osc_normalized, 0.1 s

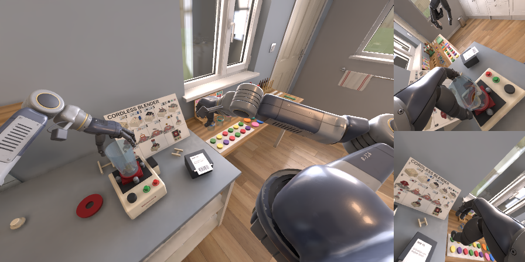R 483 -323 331, 33 -2 -94, 94 -10 33, 38, tips 15 20 124, 24 74 126, 6 74 125, -10 40 66, -22 39 60. L 579 1 263, 0 0 -100, 7 100 0, 89, tips 16 5 124, 24 -100 125, 5 -98 126, -10 -43 56, -22 -42 51. Base. Head -33 39. Camera 106 -49 655, 65 -42 -64, -54 -84 0

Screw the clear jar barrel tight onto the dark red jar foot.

[-0.001, 0.002, 0.001, 0.000, 0.000, 0.000, 0.20, 0.000, 0.000, 0.000, 0.000, 0.000, 0.000, 0.000, 0.000, 0.000, 0.000, 0.000, 0.000, 0.000, 0.000, 0.000, 0.002, -0.002, -0.002, 0.003, -0.001, 0.285, -1.00, -0.001, 0.030, -0.006, 0.000, -0.023, -0.006, -0.001, -0.040, 0.000, 0.006, 0.010, 0.014, -0.004, 0.007, 0.001, 0.000, 0.000, 0.000, 0.000, 0.000]
